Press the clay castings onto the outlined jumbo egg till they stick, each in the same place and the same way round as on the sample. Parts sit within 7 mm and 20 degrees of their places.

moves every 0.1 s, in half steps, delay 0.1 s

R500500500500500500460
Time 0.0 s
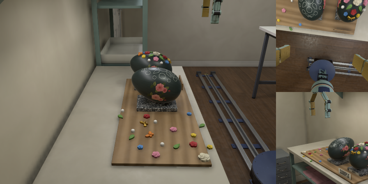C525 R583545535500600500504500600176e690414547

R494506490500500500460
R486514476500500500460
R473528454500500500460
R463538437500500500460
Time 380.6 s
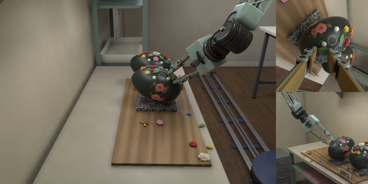C525 R543598501457564564453424545033e646456489

hold
R500500500
hold
hold
hold
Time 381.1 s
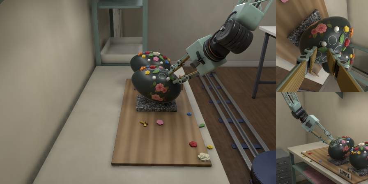C525 R543598501457564564453424544033e646457489

hold
R499498502
R499494502
R501492503
R502492501
R503490499
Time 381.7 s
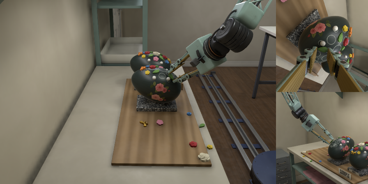C525 R543597501457564564453424545033e646456490

R504488500496500500500
R502488504489498498500
R498490508484494495500
R497490510480492495500
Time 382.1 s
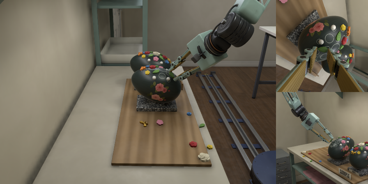C525 R543595502457568559451427548033e649451494

R498490511475492495500
R497492512474492494500
R495494513476492493500
R495494513478494494500
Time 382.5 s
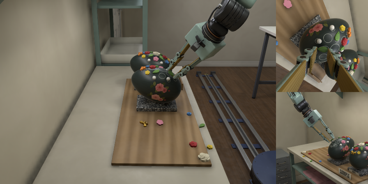C525 R542593504456578544446438556033e653443505

R497496510482496494500
R497498505
hold
hold
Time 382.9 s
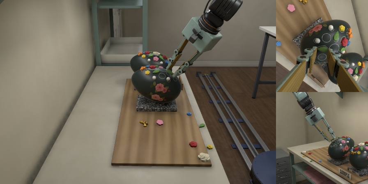C525 R542592506457583537443444560033e654440510

R499506502
R498510503
R496510502
R499506502
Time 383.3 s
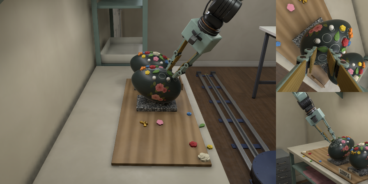C525 R541594506458582537443444560033e653441510

hold
hold
R498500499
hold
hold
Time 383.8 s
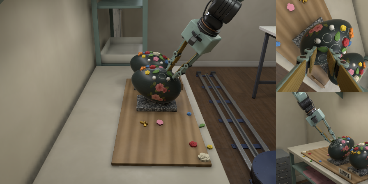C525 R541594506457582537443444560033e653441510

hold
R502500501501498503500
R503500499504500505500
hold
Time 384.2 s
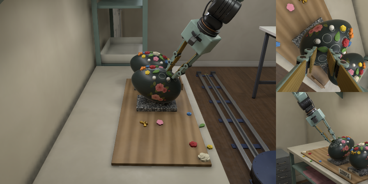C525 R541595506456582537443443559033e653441509

hold
R499500502500500500500
hold
hold
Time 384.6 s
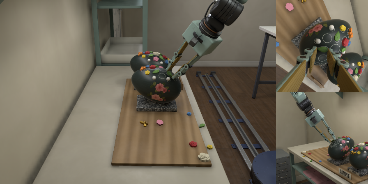C525 R541594506456581539444441559033e653441509

hold
R500500500500500500510
hold
R500500500500500500492
hold
R500502500
R499502502
R499502502
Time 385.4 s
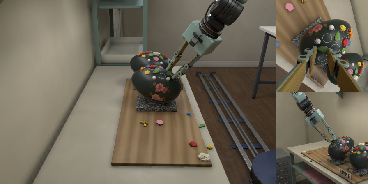C525 R541595506455581539444441559033e653441509

R499502502
hold
hold
hold
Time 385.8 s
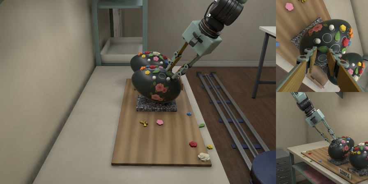C525 R541595506456581538444442559033e653441509

hold
R501500498500500500505
R501498498
R501496498
R500498500500500500510
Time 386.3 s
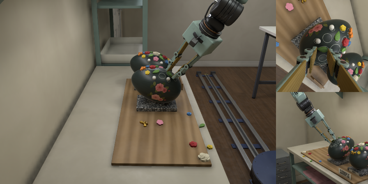C525 R541595506455581539444441559033e653441509

R500500500500500500503
hold
hold
R500500500500500500485
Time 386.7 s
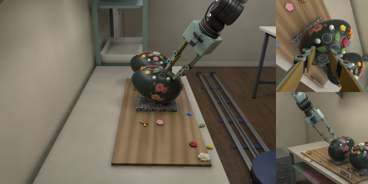C525 R542594506455581538444441559036e653441509

hold
hold
hold
hold
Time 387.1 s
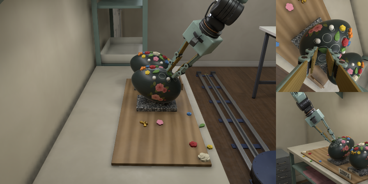C525 R542594506455581538444441559028e653441509

hold
hold
R499502502
R497504501
hold
R497504501
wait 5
R499502502
hold
R500500500
R500500500500500500505
hold
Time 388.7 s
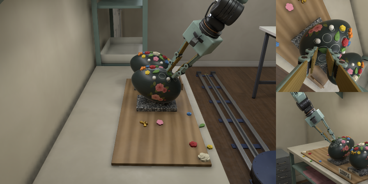C525 R542594506455581539445441559028e653441509

hold
hold
hold
hold
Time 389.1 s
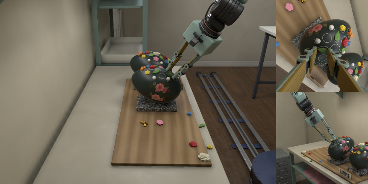C525 R541594506455581539445441559033e653441509

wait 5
R500500500500500500495
hold
hold
hold
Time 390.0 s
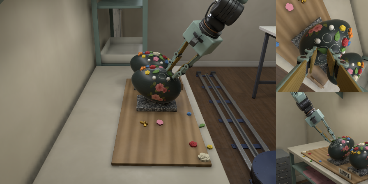C525 R542594506455581539445441559028e653441509

hold
hold
R499502502
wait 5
R497502501501496498500
R497502501504494498500
R497500501505490496500
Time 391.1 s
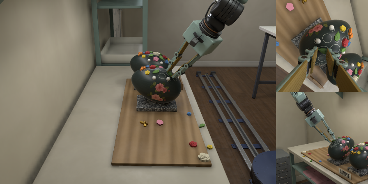C525 R541594506455581538443441557028e653441509

R496500500505488496497
R496500500505488496500
R498502499505488496500
R497502501505488496500
